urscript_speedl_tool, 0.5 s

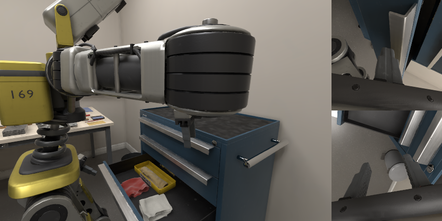R 81 193 487, 14 98 11, 38 -15 91, 56. L -396 516 788, 87 50 3, 50 -87 2, 0. Base. Camera 614, 0 20 98, 100 0 0

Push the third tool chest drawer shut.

speedl(in_tool([0.000, 0.000, 0.000, 0.00, 0.00, 0.00]), a=5) # right
rq_move(124) # right
speedl(in_tool([0.019, 0.014, 0.023, 0.00, 0.00, 0.00]), a=5) # left
rq_move(255) # left
set_base([0.000, 0.000, 0.000])
